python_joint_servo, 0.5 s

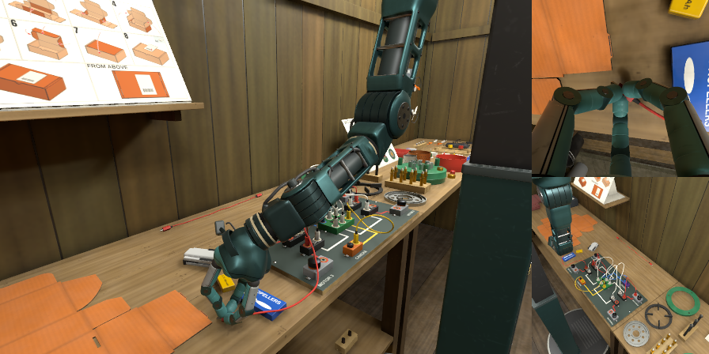R joints -86 10 58 -64 -31 -101, 193 438 28, 20 25 -95, -58 -75 -32, 2, tips 0 -6 148, 10 6 150, -8 5 151. Torso joints 825. Base. Camera -173 690 396, 69 -68 -27, -71 -71 -3
arm.servo_j([-1.493, 0.182, 1.021, -1.123, -0.549, -1.762])
arm.gripper.move(0.002)
arm.move_thumb(0.000, -0.006, 0.148)
arm.move_index(0.010, 0.006, 0.150)
arm.move_middle(-0.008, 0.005, 0.151)
torso.move(0.825)
base.move(0.000, 0.000, 0.000)

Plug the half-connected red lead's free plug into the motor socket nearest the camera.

arm.servo_j([-1.493, 0.198, 0.966, -1.183, -0.534, -1.690])
arm.gripper.move(0.011)
arm.move_thumb(0.000, 0.006, 0.140)
arm.move_index(-0.015, -0.008, 0.131)
arm.move_middle(0.017, -0.010, 0.131)
